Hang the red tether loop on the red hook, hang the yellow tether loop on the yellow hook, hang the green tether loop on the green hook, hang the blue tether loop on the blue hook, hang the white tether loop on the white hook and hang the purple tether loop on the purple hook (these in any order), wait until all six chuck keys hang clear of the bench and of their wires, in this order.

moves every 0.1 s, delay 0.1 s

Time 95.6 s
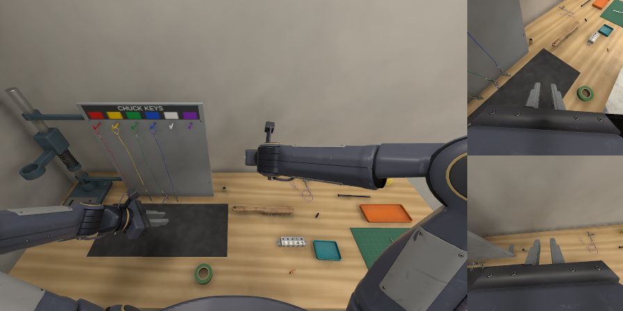C543 R523621377500567574600500500020e574543288 L442655335557572540558500418020e400550265 E500544

hold
hold
hold
hold
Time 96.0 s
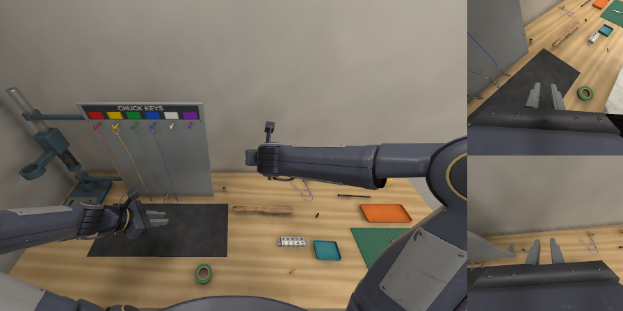C543 R523621377500567574600500500020e574543288 L442655335557572540558500418020e400550265 E500544

hold
hold
hold
hold
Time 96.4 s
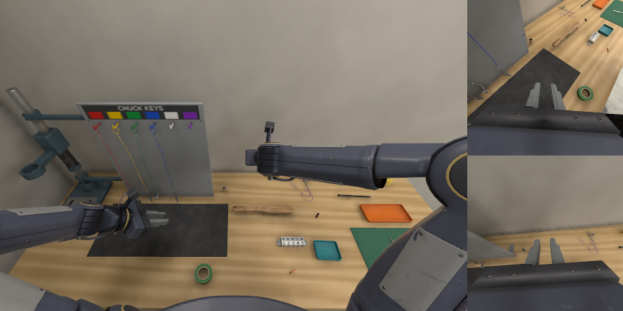C543 R523621377500567574600500500020e574543288 L442655335557572540558500418020e400550265 E500544

hold
hold
hold
hold
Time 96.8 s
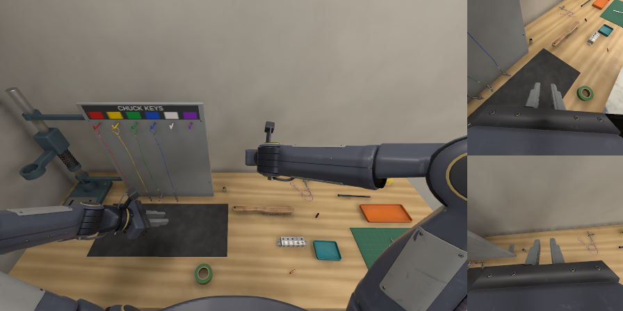C543 R523621377500567574600500500020e574543288 L442655335557572540558500418020e400550265 E500544

hold
hold
hold
hold
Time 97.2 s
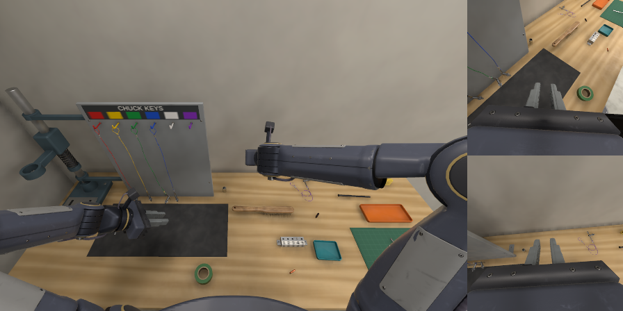C543 R523621377500567574600500500020e574543288 L442655335557572540558500418020e400550265 E500544

hold
R508507502498497500500
R515515506496494500500
R525525510494492500500
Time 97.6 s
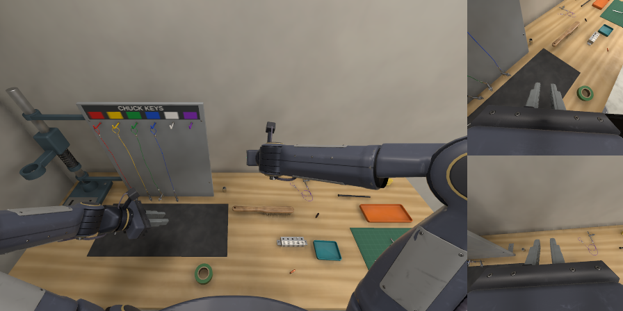C543 R525623378499569573600499502020e574543288 L442655335557572540558500418020e401550265 E500544

R530530512492489500500
R534534514492487499500
R536535516493487499500
R535536515494487499500
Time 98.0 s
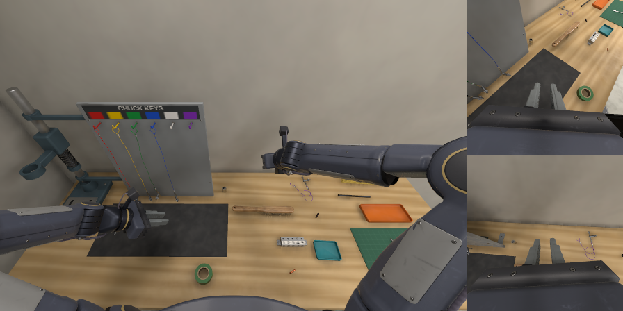C543 R537636383489576564598500518020e581547291 L442655335557572540558500418020e400550265 E500544

R536536515496486499500
R536535515498486499500
R536534516499487499500
R535533516500487500500
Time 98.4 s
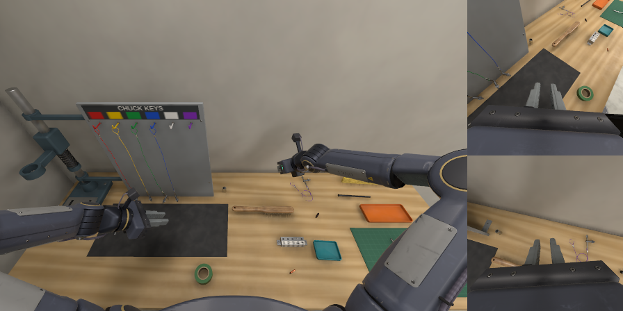C543 R551651390478579557593500536020e595560298 L442655335557572540558500418020e400550265 E500544

R535534516501486500500
R536535516503486501500
R535535516504487502500
R531538515504488502500
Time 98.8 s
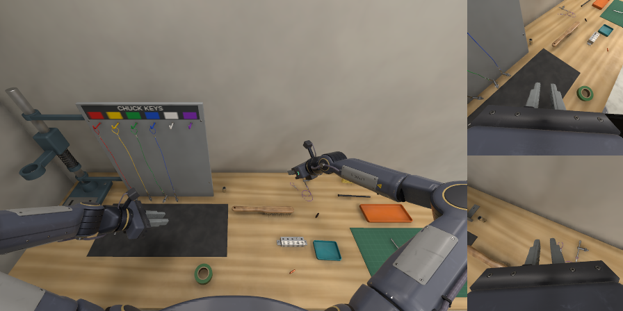C543 R565665397467578553585500553020e612584301 L442655335557572540558500418020e400550265 E500544

R525540512504490502500
R516544507503493501500
R508543503
R501536501
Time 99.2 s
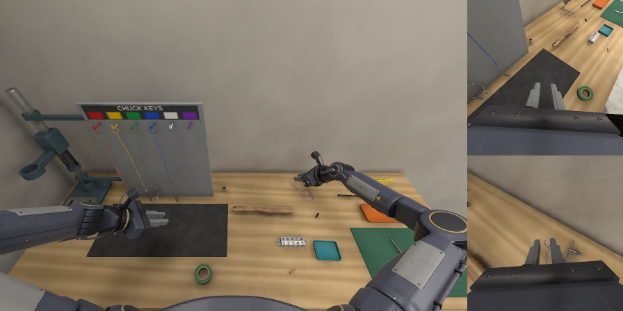C543 R574683402458575551578500563020e620610300 L442655335557572540558500418020e400549265 E500544

R500525500
R500512499
R500504499500500500500
hold
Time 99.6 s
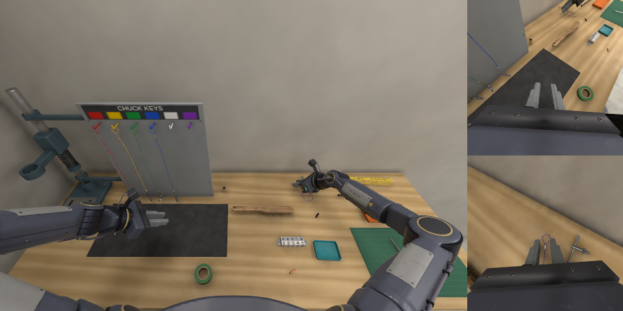C543 R575692402458575551578500563020e619619302 L442655335557572540558500418020e400549265 E500544

hold
hold
hold
hold
